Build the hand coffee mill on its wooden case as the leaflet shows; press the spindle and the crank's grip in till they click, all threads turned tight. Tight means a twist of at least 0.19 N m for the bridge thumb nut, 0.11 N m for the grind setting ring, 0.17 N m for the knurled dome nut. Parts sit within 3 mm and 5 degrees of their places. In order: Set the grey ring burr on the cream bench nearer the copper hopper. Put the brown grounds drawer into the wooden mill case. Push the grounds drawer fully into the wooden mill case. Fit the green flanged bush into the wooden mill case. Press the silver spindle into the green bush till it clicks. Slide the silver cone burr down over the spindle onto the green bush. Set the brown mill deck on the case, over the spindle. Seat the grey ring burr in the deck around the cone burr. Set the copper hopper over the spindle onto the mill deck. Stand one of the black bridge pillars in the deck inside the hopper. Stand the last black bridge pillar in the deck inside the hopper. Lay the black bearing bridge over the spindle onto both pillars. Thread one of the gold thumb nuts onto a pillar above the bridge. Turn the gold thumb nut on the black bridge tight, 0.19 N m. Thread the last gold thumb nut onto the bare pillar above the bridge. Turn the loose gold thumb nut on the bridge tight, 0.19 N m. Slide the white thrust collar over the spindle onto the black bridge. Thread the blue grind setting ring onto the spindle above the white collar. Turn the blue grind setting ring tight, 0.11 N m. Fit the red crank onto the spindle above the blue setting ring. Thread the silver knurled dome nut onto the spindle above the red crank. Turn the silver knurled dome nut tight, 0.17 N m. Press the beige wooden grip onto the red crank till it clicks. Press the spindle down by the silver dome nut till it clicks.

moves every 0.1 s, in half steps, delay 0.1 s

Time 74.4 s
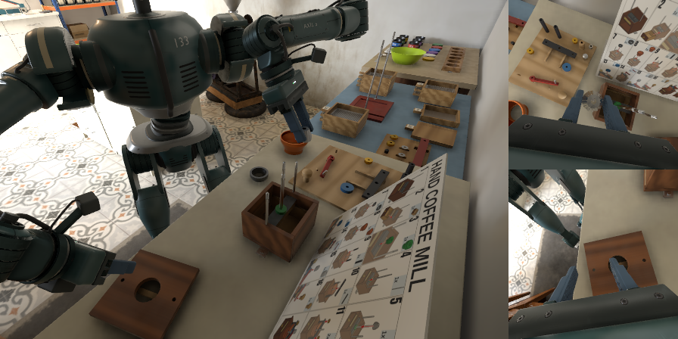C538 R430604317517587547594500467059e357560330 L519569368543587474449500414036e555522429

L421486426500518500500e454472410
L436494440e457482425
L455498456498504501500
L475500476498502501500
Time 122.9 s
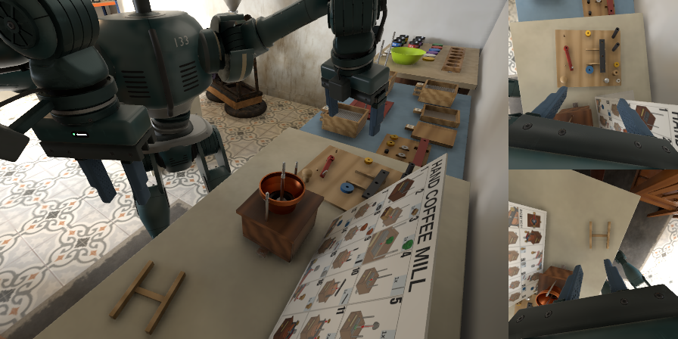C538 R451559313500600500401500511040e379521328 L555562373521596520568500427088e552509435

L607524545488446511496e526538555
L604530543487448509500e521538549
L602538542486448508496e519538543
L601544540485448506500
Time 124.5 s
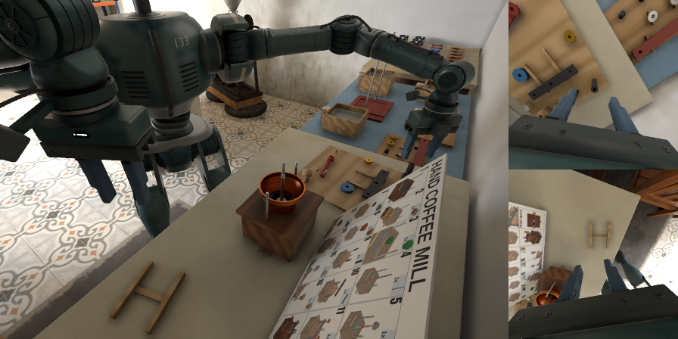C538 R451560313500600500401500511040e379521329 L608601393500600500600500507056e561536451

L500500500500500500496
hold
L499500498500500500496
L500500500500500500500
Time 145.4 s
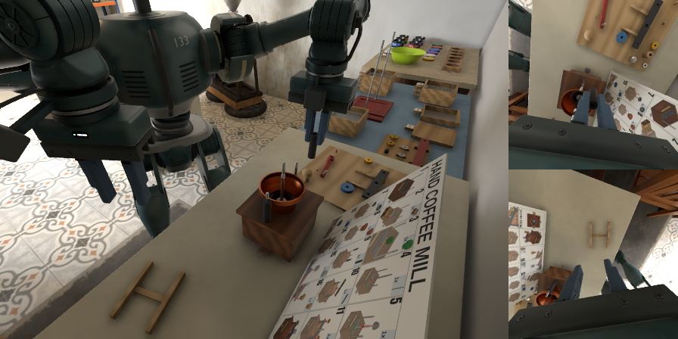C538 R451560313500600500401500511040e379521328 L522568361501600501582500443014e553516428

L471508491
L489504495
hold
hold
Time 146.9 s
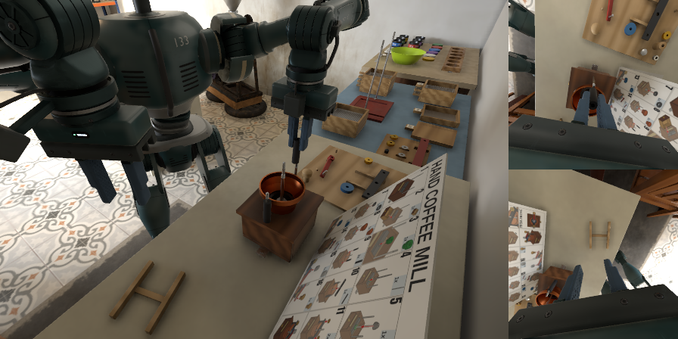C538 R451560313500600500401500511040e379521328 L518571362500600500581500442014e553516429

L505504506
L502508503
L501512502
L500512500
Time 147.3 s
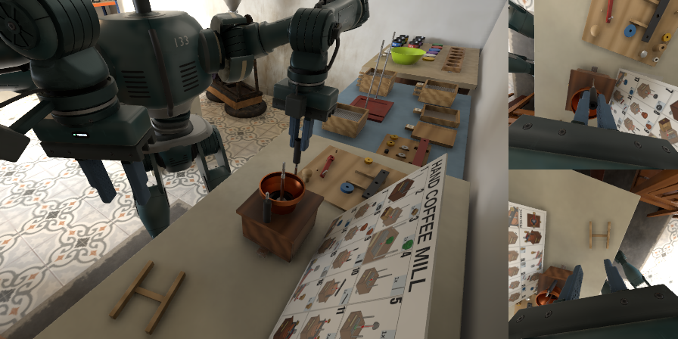C538 R451560313500600500401500511040e379521328 L519572363500600500581500442014e553517429

L500498500
hold
hold
hold
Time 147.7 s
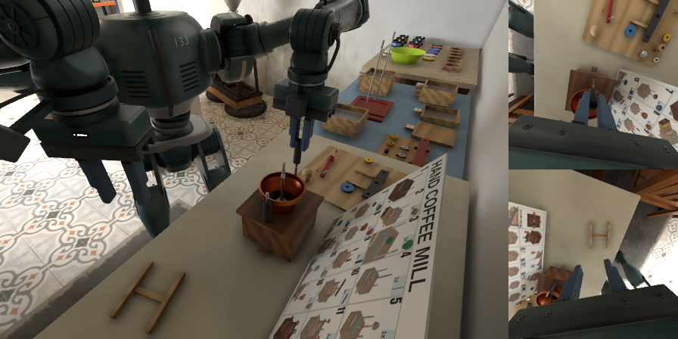C538 R451560313500600500401500511040e379521328 L519572363500600500581500442014e554517430

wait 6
L499502498
hold
hold
L497502500
hold
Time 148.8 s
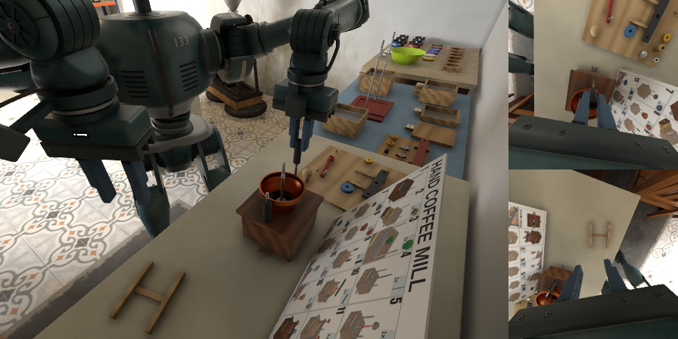C538 R451560313500600500401500510040e379521328 L519572363501600500581500442014e553517429

L498502501
hold
L501502502
hold
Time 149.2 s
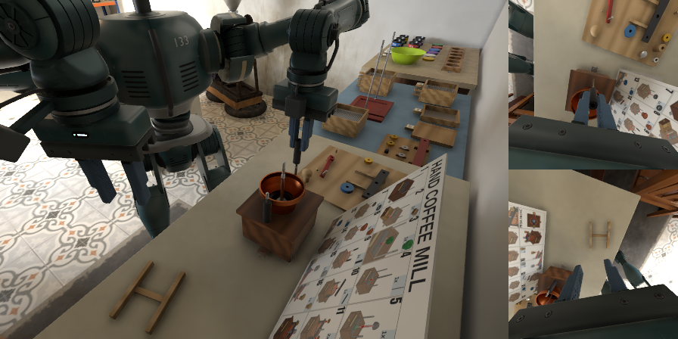C538 R451560313500600500401500511040e379521328 L519572363500600500581500442014e554517430

L500502500
L499502498
L499506498
L499508498
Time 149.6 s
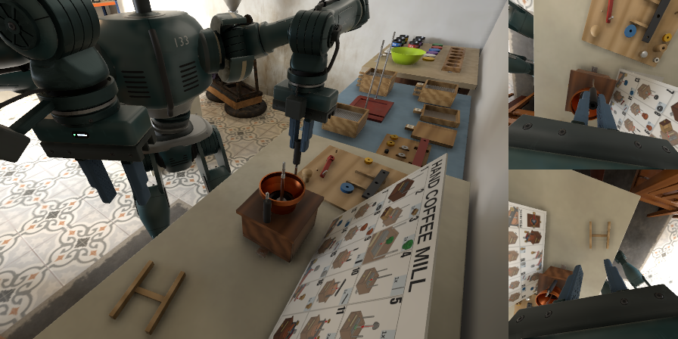C538 R451560313500600500401500511040e379521328 L519573363500600500581500442014e554518429

L500510500
L500510500
L500512500
L500512500
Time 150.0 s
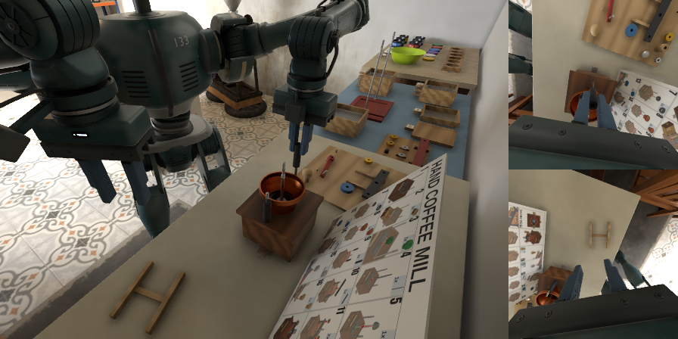C538 R451560313500600500401500511040e379521328 L519575363500600500581500442014e554519429

L500510500
L500512500
L500516500
L500500500
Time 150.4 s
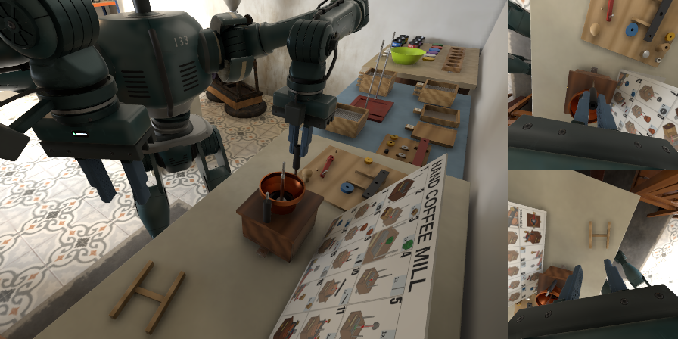C538 R451559313500600500401500510040e379521328 L519575363501600499581499442014e554519429

hold
hold
hold
hold
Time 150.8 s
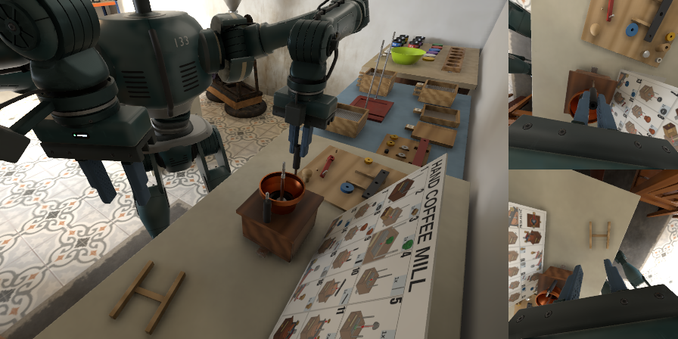C538 R451560313500600500401500510040e379521328 L519575363500600500581500442014e554519429

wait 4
L500500500
hold
L499502498
hold
hold
L497502500
L498502501
hold
L500502503
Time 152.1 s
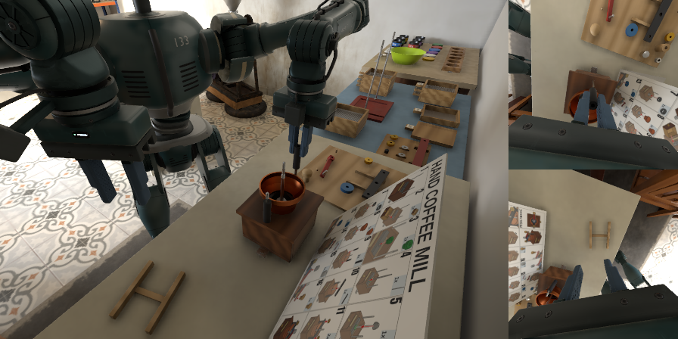C538 R451560313500600500401500511040e379521328 L519575363501600500581499442014e554519429

L501502502
L502502499
hold
L499500496
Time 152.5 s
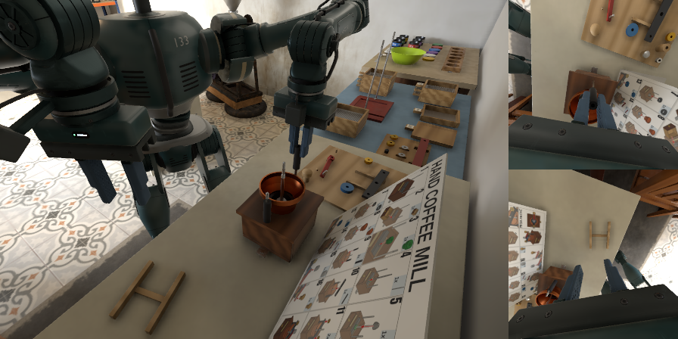C538 R451560313500600500401500511040e379521328 L519576363500600500581500442014e554519429

L498500497
L496500498
L496500501
L497500502
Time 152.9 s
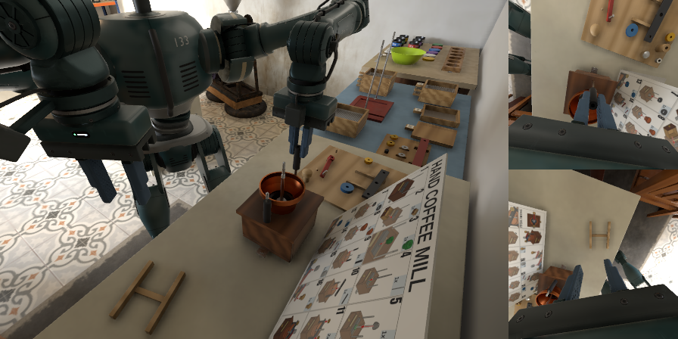C538 R451560313500600500401500511040e379521328 L519576363501600500581499442014e554519429

hold
L498500501
L499502498
L499506498
L500508500
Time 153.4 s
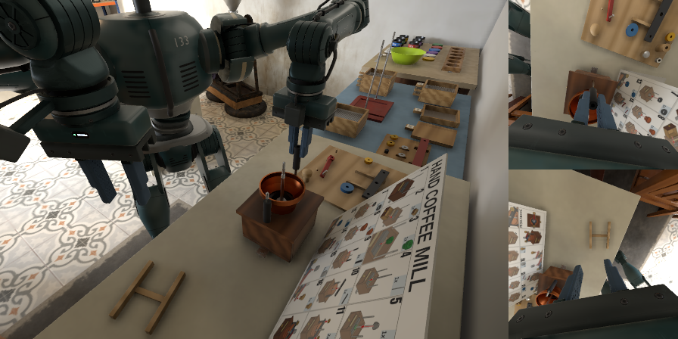C538 R451560313500600500401500511040e379521328 L519576363500600500581500442014e554520429

L500510500
L500508500
hold
hold
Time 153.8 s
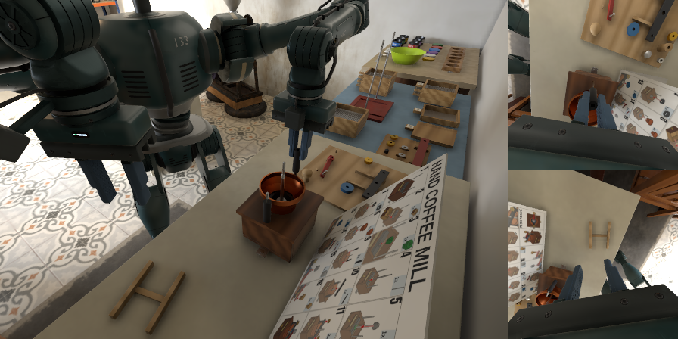C538 R451560313500600500401500511040e379521328 L519578363500600500581500442014e554520429

hold
L500520500
L500540500
L500552500
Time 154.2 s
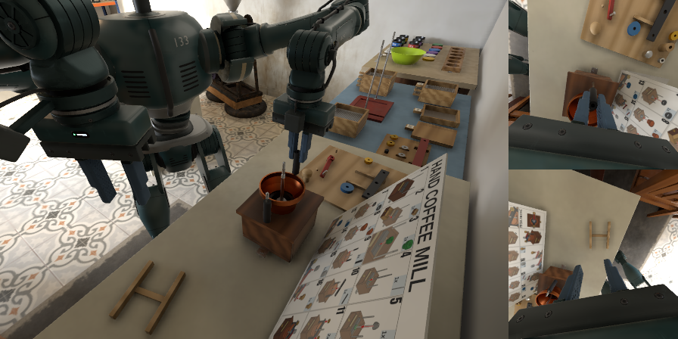C538 R451560313500600500401500511040e379521328 L519582363500600500581500442014e555522429

L500550500
L498540501e500510493
L500526500
L500516500
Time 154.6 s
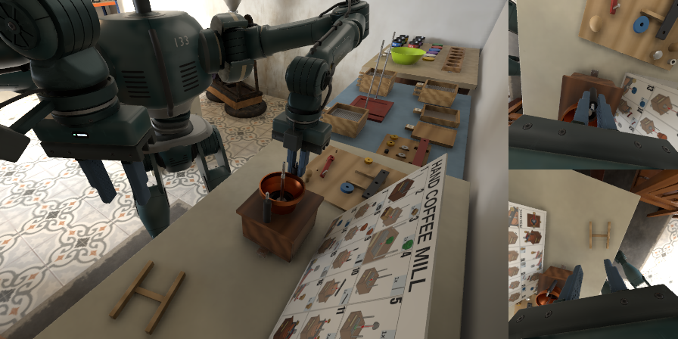C538 R451560313500600500401500511040e379521328 L519590363500600500581500442014e555524428

L500516500
L500510500
hold
hold
L500500500
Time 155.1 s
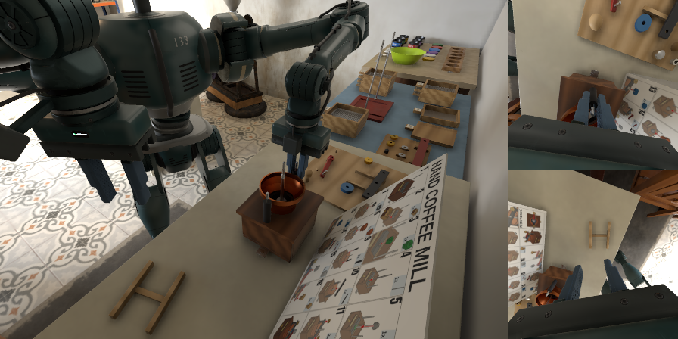C538 R451560313500600500401500511040e379521328 L519592363500600500581500442014e555525428

hold
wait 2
L500500500500500500511
hold
hold
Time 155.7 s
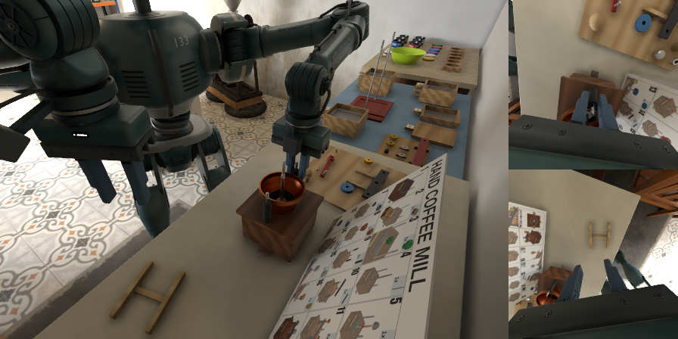C538 R451560313500600500401500511040e379521328 L519592363500600500581500442025e555525428

hold
hold
L500482500
L500460500
L500440500
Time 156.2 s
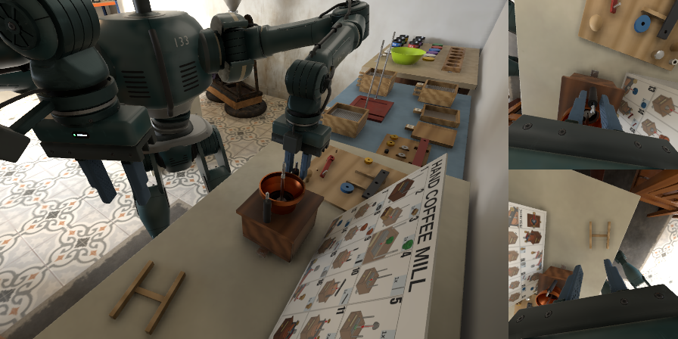C538 R451560313500600500401500511040e379521328 L519588363500600500581500442025e555524428

L502436499500500500517
L519448506500502500500
L541468515
L573492526500502500500e514508549
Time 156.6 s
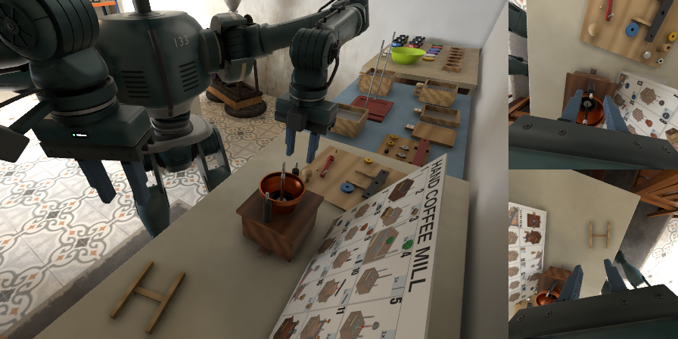C538 R451560313500600500401500511040e379521328 L523577364500600500581500441042e556522432

L596508533500504500500e517518564
L610522538500504500500e518528569
L614530540502504499500e514532564
L612538542502506499500e511532559
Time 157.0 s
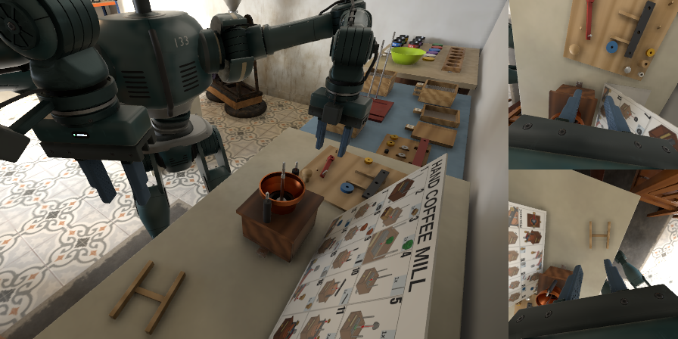C538 R451559313500600500401500511040e379521328 L544581372500600500579500439042e559527445

L610540541500506500500e507528550
L608546540500506500500
L606552536
L599560534499504498500
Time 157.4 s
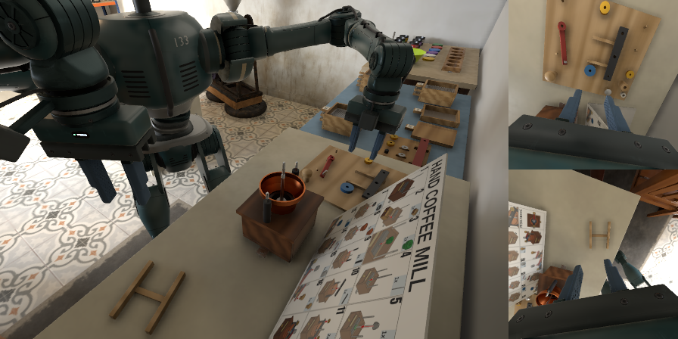C538 R451560313500600500401500511040e379521328 L567590380500600500577500436042e560533454

L591566533499504498500
L566562526499504498500
L541550515
L519530506
